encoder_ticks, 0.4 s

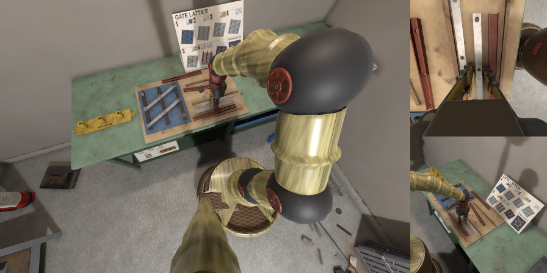R joints -13 -5 39 100 -1 46 88, 488 105 33, 1 -1 -100, -96 -28 -1, 25. Torso joints 29. Base. Camera 31 189 714, 36 -2 -93, -6 -100 0
1898,1986,2488,3191,2040,2567,3045,25,29,0,0,2048

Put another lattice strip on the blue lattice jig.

1897,1987,2489,3190,2039,2565,3047,11,29,0,0,2048
